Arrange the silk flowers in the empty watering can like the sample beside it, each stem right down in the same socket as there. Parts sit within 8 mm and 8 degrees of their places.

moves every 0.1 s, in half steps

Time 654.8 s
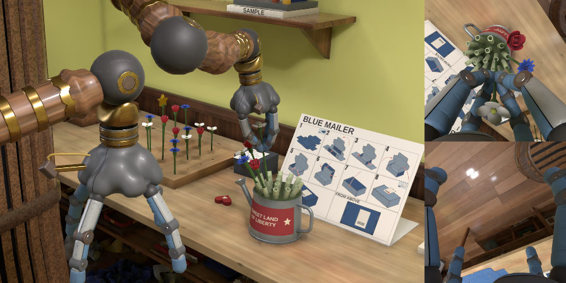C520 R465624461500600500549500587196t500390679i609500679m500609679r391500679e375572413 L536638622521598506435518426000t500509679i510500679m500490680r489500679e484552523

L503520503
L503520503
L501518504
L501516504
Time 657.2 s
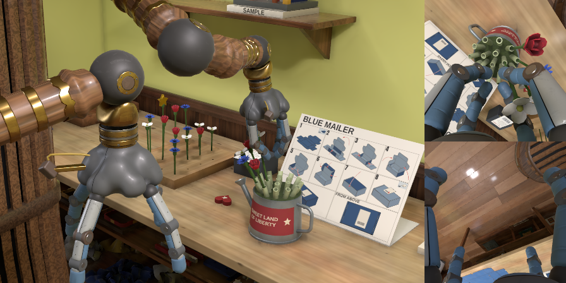C520 R465624461500600500549500587196t500390679i609500679m500609679r391500679e375572413 L544641622521598506435518426022t500521678i520500679m500479679r479500679e488553525

L550480506
L548476512498498502500t500501500i502500500m500498500r498500499
L531470540496492509500
L509468572495486513500t500503500i503500500m500497500r497500500e579476553
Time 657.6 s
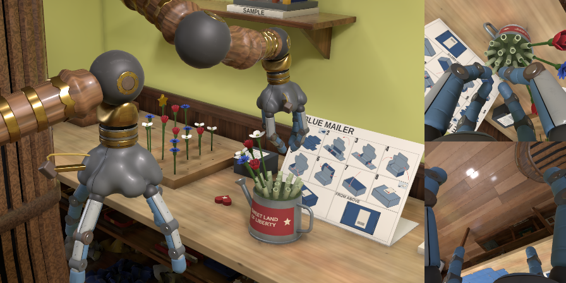C520 R465624461500600500549500587196t500390679i609500679m500609679r391500679e375572413 L553636626517598505436515424024t500522678i522500679m500478679r478500678e497550530

L485474591496486511500e576484559
L465482595498488509500t500503500i503500500m500498500r497500500
L449488597500490508500
L440494593501492506500t500502500i502500500m500498500
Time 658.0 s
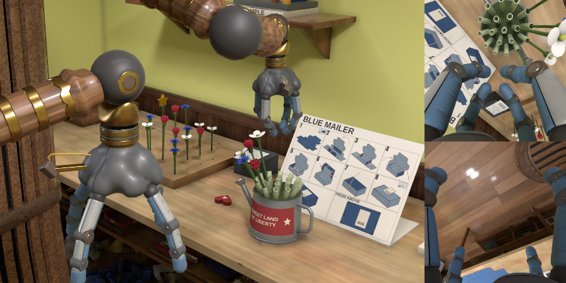C520 R466624461500600500549500587196t500390679i609500679m500609679r391500679e375572413 L546632646509600504443509418029t500525678i524500679m500476679r476500678e512549544

L435500590501492506500e539522557
L433502588503490505500t500502500i502500500m500498500r498500500e537518559
L433502586503492503500m500498500
L430504585503492503500i502500500m500498500r498500500
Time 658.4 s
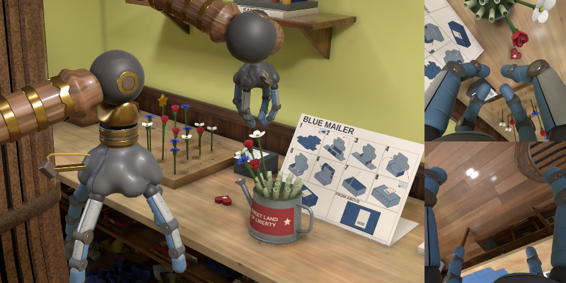C520 R465624461500600500549500587196t500390679i609500679m500609679r391500679e375572413 L532632665505600506448508415033t500527678i526500679m500474679r474500678e521554558

L426506585503492505500
L426506584503492505500e523530569
L426508584505492503500e521526571
L427508581505492503500e518530574
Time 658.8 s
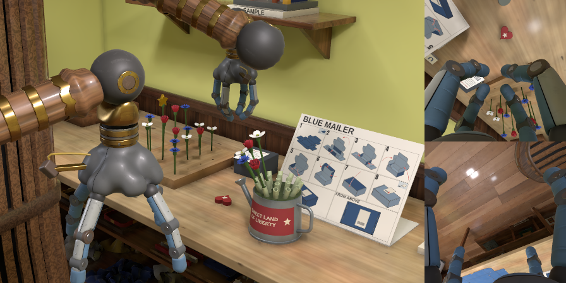C520 R466624461500600500549500587196t500390679i609500679m500609679r391500679e375572413 L516633683502600509453508412035t500527678i527500679m500473679r473500678e526561575

L426508582505492503500e513534577
L425508580505492503500e509532580
L425508580505492505500e505530581
L425510580505492505500e502530584
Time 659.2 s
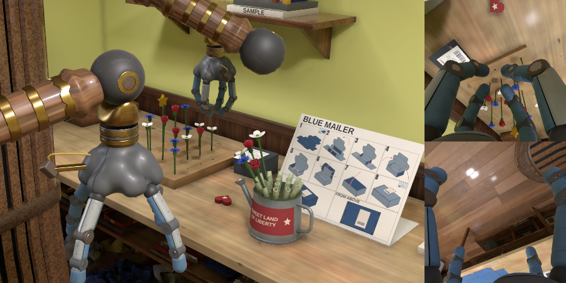C520 R466624461500600500549500587196t500390679i609500679m500609679r391500679e375572413 L500635701498599511458509410035t500527678i527500679m500473679r473500678e529568594

L425510580505492503500e498528584
L423510580505492503500e492530586
L425512580505492503500e490528584
L425514578505492503500e485526583
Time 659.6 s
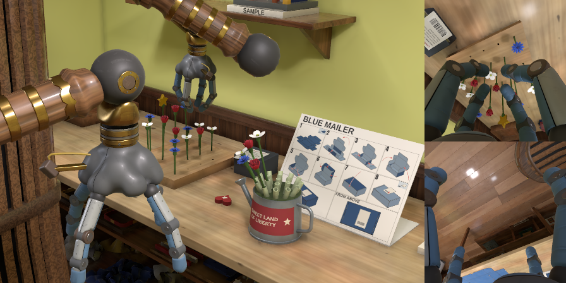C520 R466624462500600500549500587196t500390679i609500679m500609679r391500679e375572413 L483638719495599513463510408035t500527678i527500679m500473679r473500678e528574615

L425514578505494503500e481524582
L424514576507494503500e478522578
L429518571507492503500e476520571
L436520565507492503500e474518561
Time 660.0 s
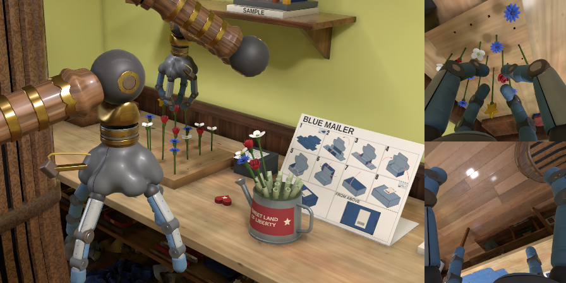C520 R466624462500600500549500587196t500390679i609500679m500609679r391500679e375572413 L467642736492598516468512406035t500527678i527500679m500473679r473500678e523579635

L453524549506494501500
L469524529506494501500
L486514511
L494502501
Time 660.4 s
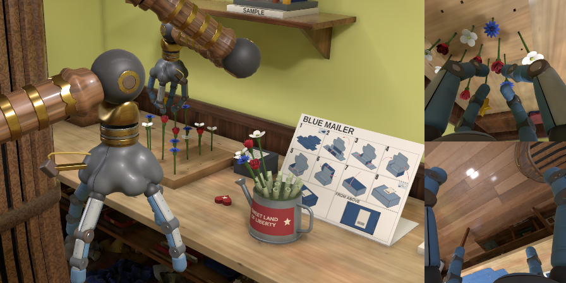C520 R466624462500600500549500587196t500390679i609500679m500609679r391500679e375572413 L460647744490598518472515405035t500527678i527500679m500473679r473500678e519582641

L498498498
hold
hold
hold
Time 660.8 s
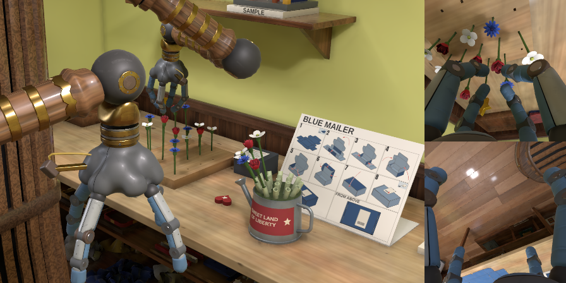C520 R466624462500600500549500587196t500390679i609500679m500609679r391500679e375572413 L460647743490598519472515405035t500527678i527500679m500473679r473500678e519582641

L498498498
L497498497
hold
hold
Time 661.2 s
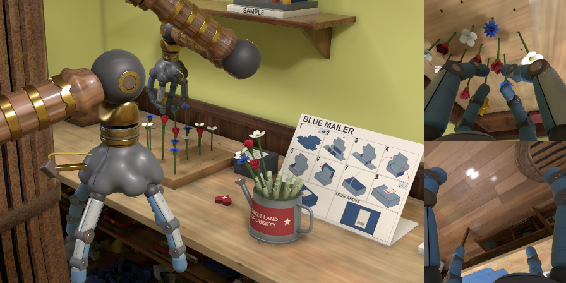C520 R466624462500600500549500587196t500390679i609500679m500609679r391500679e375572413 L460647743490598519472515405035t500527678i527500679m500473679r473500678e519582641

hold
L496514499
L494532499
L494544499
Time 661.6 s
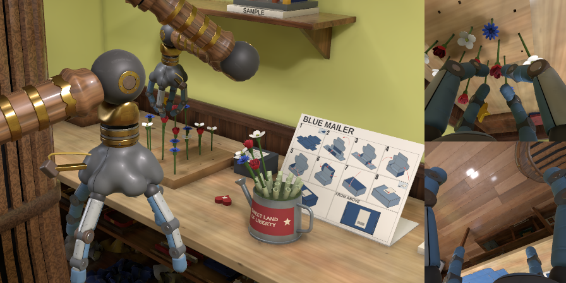C520 R466624462500600500549500587196t500390679i609500679m500609679r391500679e375572413 L460651743490598519472515405035t500527678i527500679m500473679r473500678e518584640

L494552499t500498500i498500500m500503500r502500500e490516494
L494560499t500499500i497500499m500503499r502500499e488516492
L493562497500502500500t500496498i493500497m500507497r507500497e486520491
L491560496t500496500i496500500m500504500r503500500
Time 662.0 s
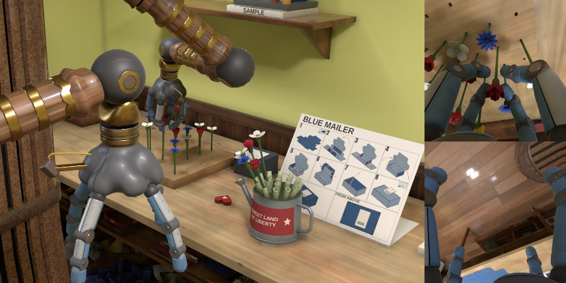C520 R466624462500600500549500587196t500390679i609500679m500609679r391500679e375572413 L459665743490598518471515405028t500524678i523500677m500477677r477500677e515588639

L491554496t500494501i495500501m500506501r505500501
L491544498t500492502i493500502m500502502r507500502
L493534497t500496501i496500501m500504501r503500501
L496518499t500496500i496500500m500504500r505500500
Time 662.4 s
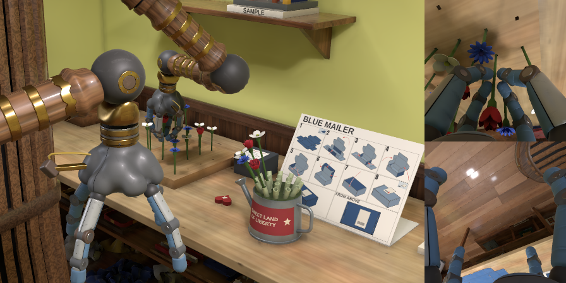C520 R466624462500600500549500587196t500390679i609500679m500609679r391500679e375572413 L458674742490598518471515405017t500517679i518500679m500481679r481500679e512592638

Lt500496498i495500498m500506498r504500498
Lt500499500i498500500m500503500r502500500
Lt500497498i497500498m500504498r503500498
Lt500495497i493500496m500507496r507500496
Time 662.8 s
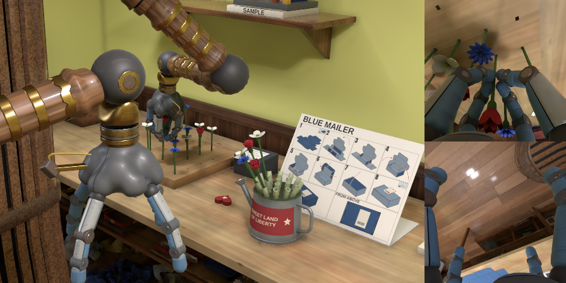C520 R466624462500600500549500587196t500390679i609500679m500609679r391500679e375572413 L458674742490598519471515406009t500514678i514500678m500486678r485500678e511593638

Lt500496500i496500500m500504500r504500500
Li499500502r501500502
Lt500504502i504500502m500496502r501500502
Lr504500500
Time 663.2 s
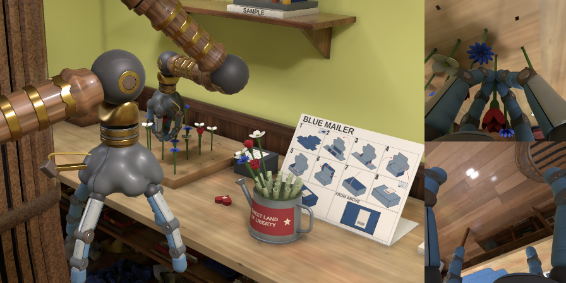C520 R466624462500600500549500587196t500390679i609500679m500609679r391500679e375572413 L458674742490598519471515406008t500514679i514500679m500486679r487500679e511592638

Lr505500500
Lr505500500
Lt500499499i499500499m500501499r502500499
Lt500495498i494500497m500506497r505500496
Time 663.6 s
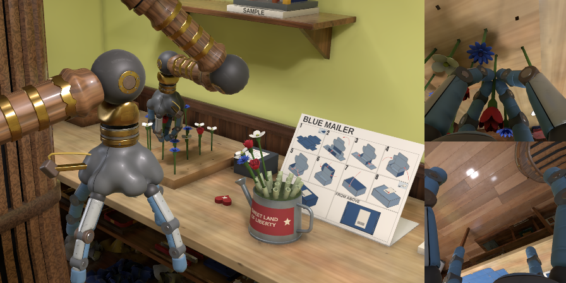C520 R466624462500600500549500587196t500390679i609500679m500609679r391500679e375572413 L457674742490598519471515406011t500515679i515500678m501485679r490500679e511592638

Lt500493496i490500495m499511494r509500493
Lt500492496i489500494m499512494r511500493
Lt500496498i494500497m499507497r507500496
Lt500499500i497500498m500502499r505500497
Lt500497498i492500496m500506496r509500495
Lt500495497i491499495m500508495r511500494
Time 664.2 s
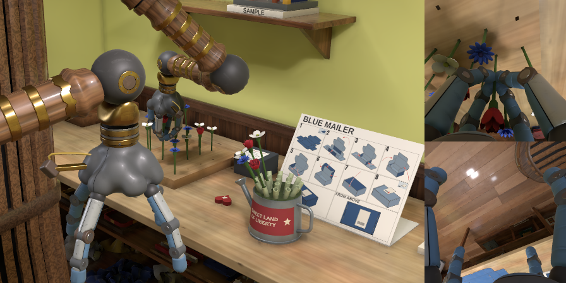C520 R466624462500600500549500587196t500390679i609500679m500609679r391500679e375572413 L458674742490598519471515406002t500511677i512500677m500490676r492500678e511592638

hold
L498490500
L498480500r510499494e510488500
L498468500
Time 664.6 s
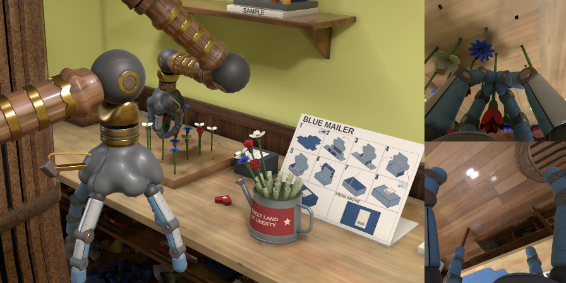C520 R466624462500600500549500587196t500390679i609500679m500609679r391500679e375572413 L458671742490598519471515406002t500511677i512500677m500490676r492500678e512591638

L498460500
L500456500t500496498
L500460498
L498476500i491500495
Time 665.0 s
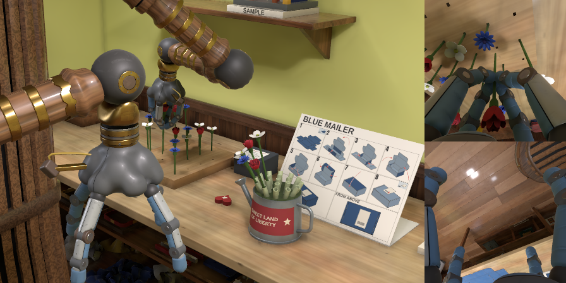C520 R466624462500600500549500587196t500390679i609500679m500609679r391500679e375572413 L458663742490598519471515406001t500511677i512500677m500490676r492500677e514589639

L496492501
Lm500507496
hold
L498496498
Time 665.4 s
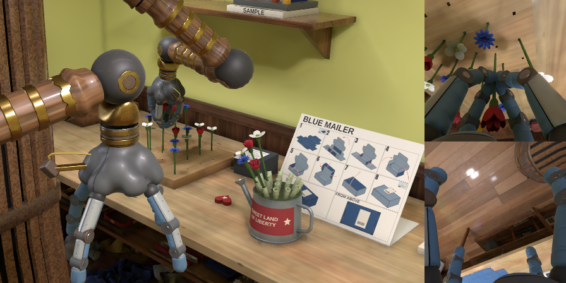C520 R466624462500600500549500587196t500390679i609500679m500609679r391500679e375572413 L458662743490598519471515405001t500511677i512500677m500490676r492500677e514589639

L499476496500502500500e511490496
L505452493500504502500e517484492
L513430483499508504500e522480477
L524420468499512504500i491499495e525478464
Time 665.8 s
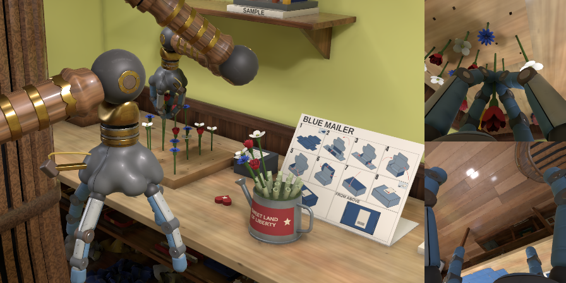C520 R466624462500600500549500587196t500390679i609500679m500609679r391500679e375572413 L460651740489598519466514407001t500511677i512500677m500490676r492500677e517586637

L535424454497514505500e528476451
L547432443495514503500
L555444433492516502500
L560456428492516500500
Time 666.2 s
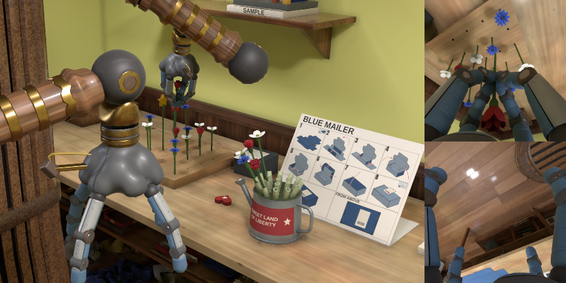C520 R466624461500600500549500587196t500390679i609500679m500609679r391500679e375572413 L471637726489598517455511411001t500511677i512500677m500490676r492500677e523581624

L566468426492516500500e522474422
L567476424489518498500r510499494e520472420
L569480422489518498500m501507496e511474420
L569484422489516496500e507476419
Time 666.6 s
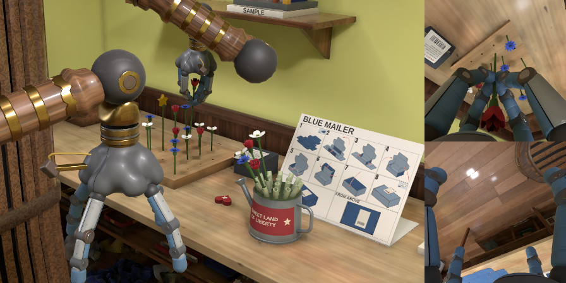C520 R466624461500600500549500587196t500390679i609500679m500609679r391500679e375572413 L487632709492599513444506417001t500511677i512500677m501490676r492499677e526576607

L569490422489516496500e503474420
L569492422489518496500m500507496e499474420
L569492422489518496500e497474421
L569494422489518496500i490499495e494474424
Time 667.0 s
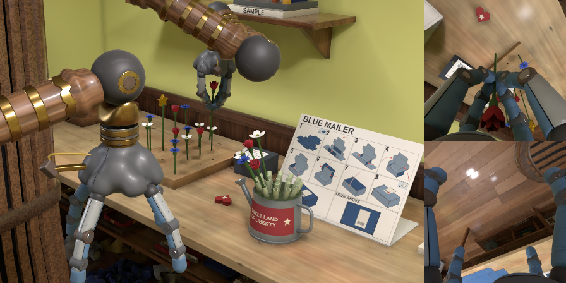C520 R466624461500600500549500587196t500390679i609500679m500609679r391500679e375572413 L503630692496600507434502425001t500511677i512500677m501490676r492499677e526571589

L567494422489518494500e492472424
L567496422490518494500e487472429
L567496422490518494500e484472428
L569496420490516494500r510498494e483470432
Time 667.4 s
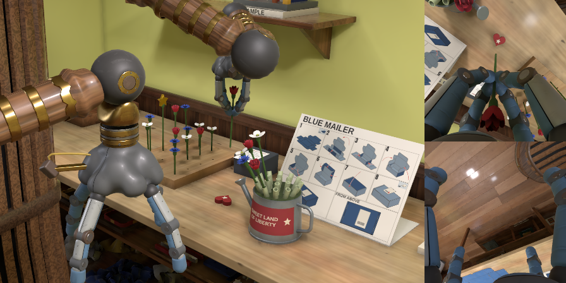C520 R466624461500600500549500587196t500390679i609500679m500609679r391500679e375572413 L518629674500600500424501435001t500511677i512500677m501490676r492499677e523565573

L567498420490516494500e480474435
L565500421490518494500e479474439
L560502419490518494500e477474442
L558502416489518494500r510499494
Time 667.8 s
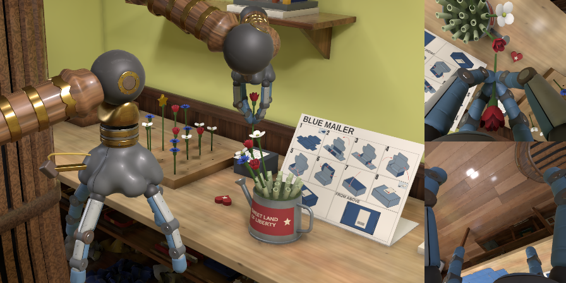C520 R466624461500600500549500587196t500390679i609500679m500609679r391500679e375572413 L533630655504600493416500445001t500511677i512500677m501490676r492499677e519560559

L550506418489518496500
L541510426489516496500i490499494
L529516445489514496500
L517518466489512498500
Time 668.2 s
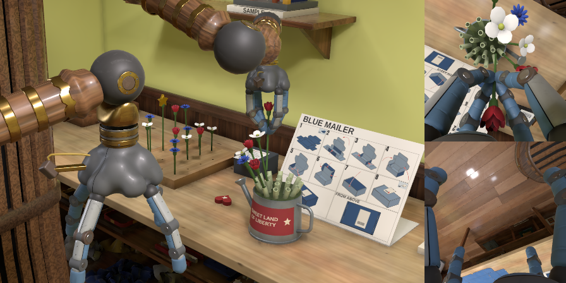C520 R465624461500600500549500587196t500390679i609500679m500609679r391500679e375572413 L541632640505599486410498456001t500511677i511500677m500490676r492499677e513557550

L505512487e502494500
L500504500
hold
hold
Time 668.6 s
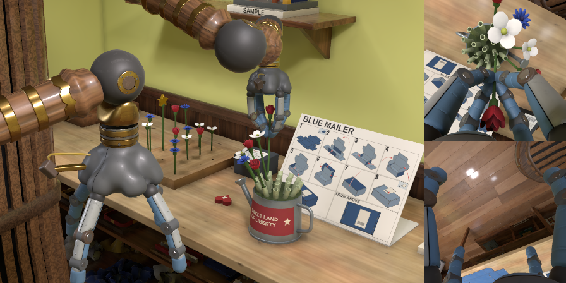C520 R465624461500600500549500587196t500390679i609500679m500609679r391500679e375572413 L541633639505599484410497457001t500511677i511500677m500490676r492499677e514557550

hold
hold
hold
L499500504
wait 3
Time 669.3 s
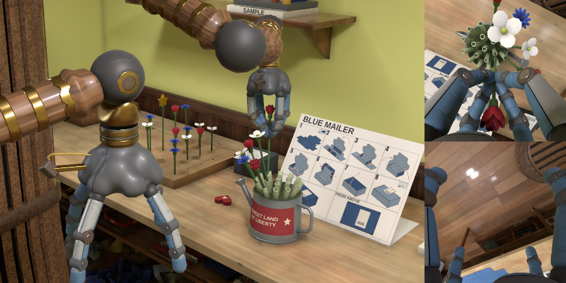C520 R465624461500600500549500587196t500390679i609500679m500609679r391500679e375572413 L542633639505599484410497457001t500511677i511500677m500490676r492499677e514557551

L500506500500502498500
L500514500499502496500
L500516500
L500514500
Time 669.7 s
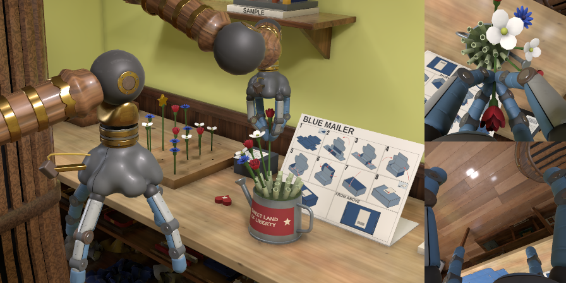C520 R465624461500600500549500587196t500390679i609500679m500609679r391500679e375572413 L542636639506598483409498458001t500511677i511500677m500490676r492499677e513558551

L498512498
L495510497
L492510493
L488510490
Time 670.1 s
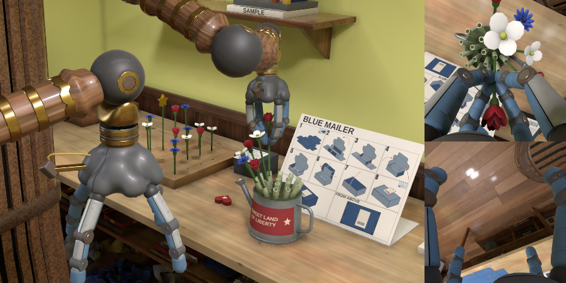C520 R466624461500600500549500587196t500390679i609500679m500609679r391500679e375572413 L541639637506598483409498458001t500511677i511500677m500490676r492499677e512559550

L487512488
L490514490
L492516493
L495516497
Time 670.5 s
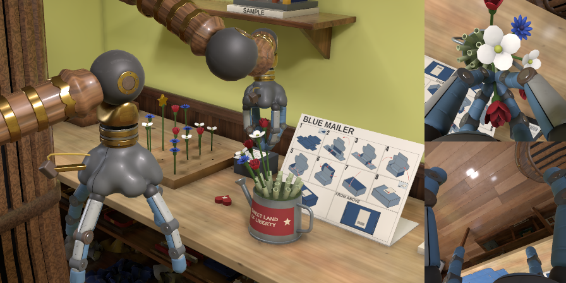C520 R465624461500600500549500587196t500390679i609500679m500609679r391500679e375572413 L539642635506598483409499458001t500511677i511500677m500490676r492499677e509560548

L498510498m500506497
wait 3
Lt500498499i495500497m500503498r505500497
Lt500501500i499500500m500501500r501500500
Li501500500m500499500r499500500
Lt500502500i502500500m500498500r498500500
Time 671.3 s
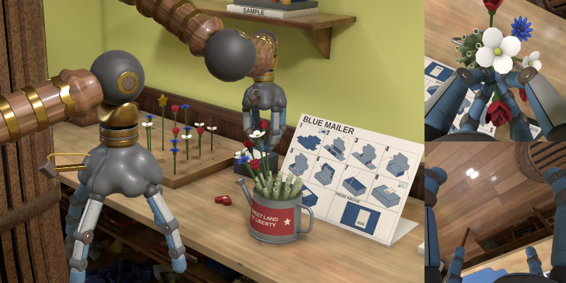C520 R465624461500600500549500587196t500390679i609500679m500609679r391500679e375572413 L539643635506598483409499458004t500512677i513500678m500489677r491499678e509561547

Lt500502500m500497500r498500500
Lt500503500i503500500m500497500r497500500
Lt500505500i506500500m500494501r491500500
Lt500505501i505500501m500494502r491500501
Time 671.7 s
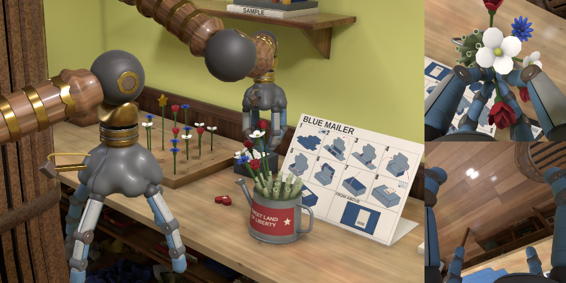C520 R465624461500600500549500587196t500390679i609500679m500609679r391500679e375572413 L539643635506598483409498458013t500517677i517500677m500484677r486499677e509561547

Lt500505501i504500501m500494502
Lt500503501i502500501r496501501
Li502500501
hold
Lr499500500
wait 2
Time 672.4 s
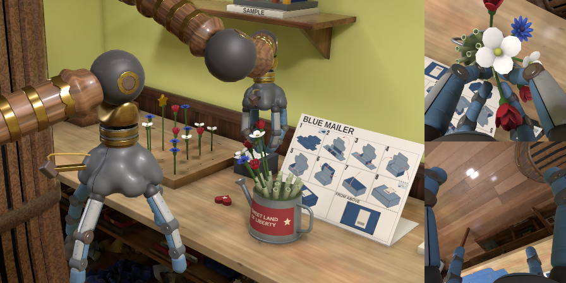C520 R465624461500600500549500587196t500390679i609500679m500609679r391500679e375572413 L539643635506598483409498458021t500520678i520500679m500480679r480500679e509561547

L505500522
L511500543e528502533
L513498552
L516496554
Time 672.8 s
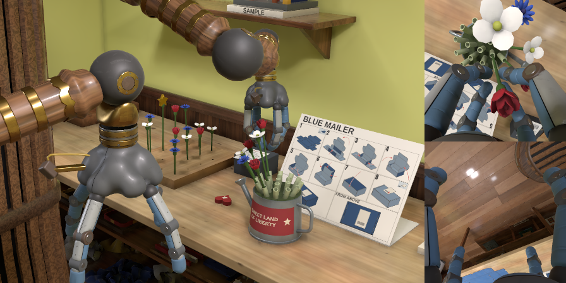C520 R465624461500600500549500587196t500390679i609500679m500609679r391500679e375572413 L541643641506598483409498458021t500520678i520500679m500480679r479500679e514562554

L514494556
L510494557500496500500t500503500i503500500m500496500r497500500
L483500565502486502500t500504500i504500500r496500500e527504547
L453506576503478503500i503500500r497500500e523510548
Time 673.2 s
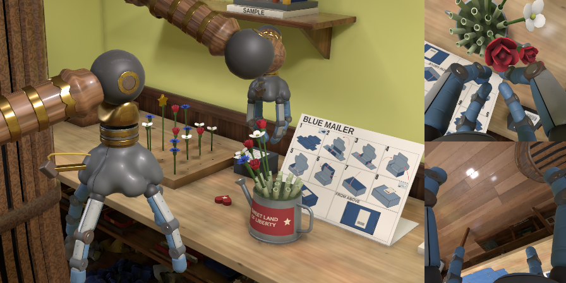C520 R466624461500600500549500587196t500390679i609500679m500609679r391500679e375572413 L542642654506599484411497454026t500523678i522500679m500477678r477500679e520563565

L431512576503476505500t500505500i505500500m500495500r495500500e517518550
L420518573503476505500t500503500m500497500r497500500e513522548
L416520567505474505500t500505500i506500500m500494500r494500500e508522547
L414520566505474505500i504500500m500497500r496500500e506524548
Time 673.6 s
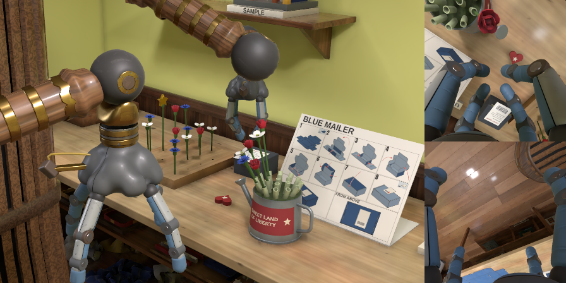C520 R465624461500600500549500587196t500390679i609500679m500609679r391500679e375572413 L526646671505599487422496438035t500528678i527500679m500473678r473500678e524568577

L413518564503474505500t500505500i505500500m500494500r494500500e505526552
L412518564503474505500e506526556
L412520564505474505500e502526559
L411520562505474505500e501526561
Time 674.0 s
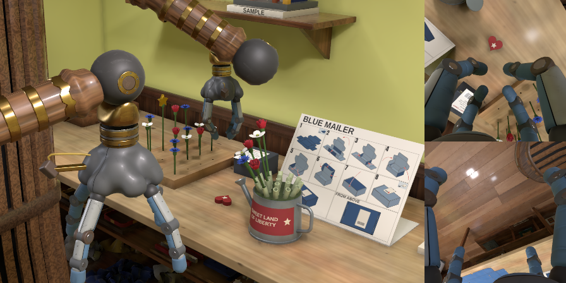C520 R466624461500600500549500587196t500390679i609500679m500609679r391500679e375572413 L507650685503599490436495423045t500532678i532500679m500468678r467500678e525574591

L411522562505474505500e497526564
L411522562505474505500e496526566
L411524562505474505500e492526569
L413526560505474503500e489526570
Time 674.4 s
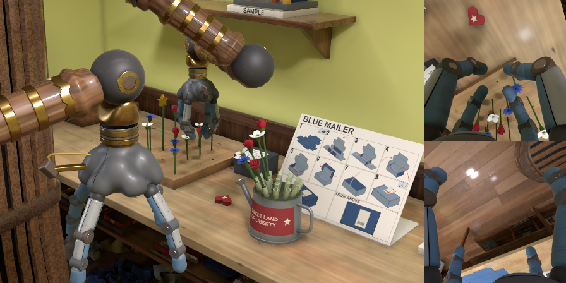C520 R466624461500600500549500587196t500390679i609500679m500609679r391500679e375572413 L487656698501600494453495412046t500532678i532500679m500467678r467500679e524580607

L418528557505476503500e485524565
L427530551505478503500e484522557
L446532536505480503500e486516538
L468530521504484501500e492510518
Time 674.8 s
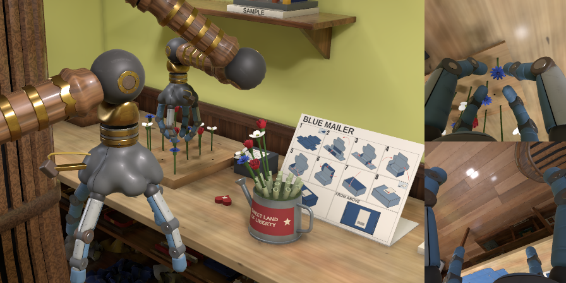C520 R466624462500600500549500587196t500390679i609500679m500609679r391500679e375572413 L472663709500600496469497405046t500532678i532500679m500467678r467500679e521585621

L483518508e497506503
L494504501
hold
hold
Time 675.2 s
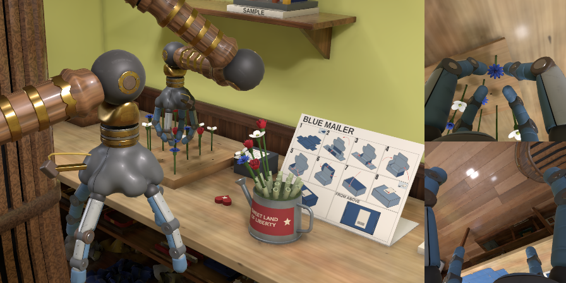C520 R466624461500600500549500587196t500390679i609500679m500609679r391500679e375572413 L470665710500600498472498404046t500532678i532500679m500467678r467500679e520585622

hold
hold
L496514501
L496528501502500500500
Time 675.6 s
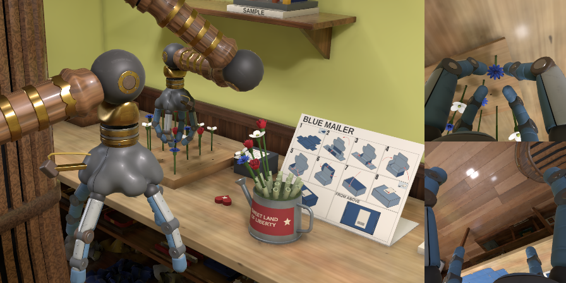C520 R466624461500600500549500587196t500390679i609500679m500609679r391500679e375572413 L470667711500600498472498404046t500532678i532500679m500467678r467500679e520586622

L498540498
L499546496t500498500i498500500m500502500r502500500
L498550498t500499499i498500499m500502499r502500499e493510495
L497554497t500496499i493500498m500506498r507500498
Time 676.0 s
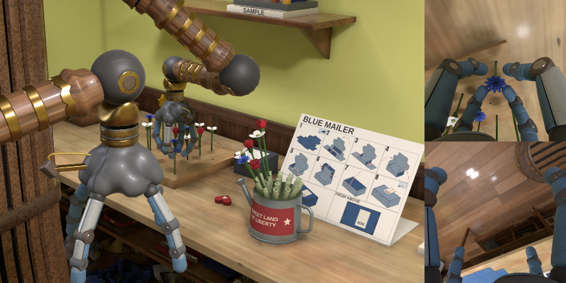C520 R466624461500600500549500587196t500390679i609500679m500609679r391500679e375572413 L470678710500600498472498404043t500531678i531500678m500469678r469500678e517589621

L497552497t500497501i496500501m500503501r504500501
L497548497t500495501i495500501m500505501r505500501
L500540498t500491501i491500501m500509501r508500501
L498530498t500488500i489500500m500512500r512500500
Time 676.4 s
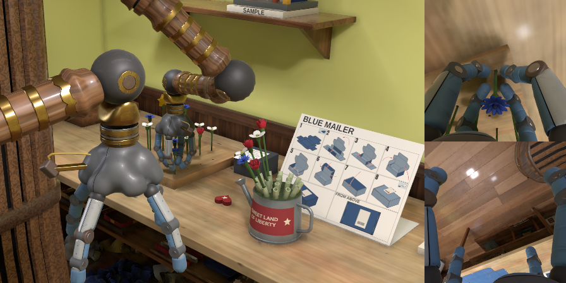C520 R466624461500600500549500587196t500390679i609500679m500609679r391500679e375572413 L470688710500600498472498404028t500523679i523500679m500476679r476500679e514592621

L498514498t500498499i497500499m500503499r503500499
Lt500495497i492500496m500508496r508500496
Lt500497500i497500500m500504500r504500500
L498500500t500497500i497500499m500503499r503500499
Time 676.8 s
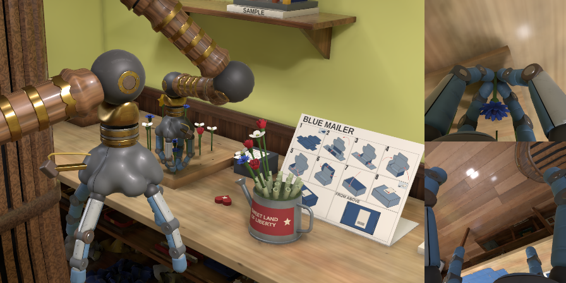C520 R466624461500600500549500587196t500390679i609500679m500609679r391500679e375572413 L470689709500600499472499404014t500517678i516500678m500483678r484500678e514593620

Lt500502502i502500502m500498502r498500502
Lt500497501i497500501m500503501r503500501
L498498500m500502501r502500501
Lt500495500i495500500m500505500r505500500
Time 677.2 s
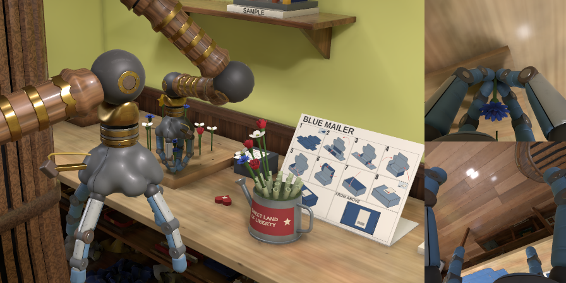C520 R466624461500600500549500587196t500390679i609500679m500609679r391500679e375572413 L470689709500600499472499404010t500514679i514500679m500485679r485500679e514593620

Lt500494500i494500500m500505500r506500500
Lt500494500i494500500m500505500
Lt500494499i494500499m500506499r506500499
L498498500t500498499i496500499m500507499r504500499
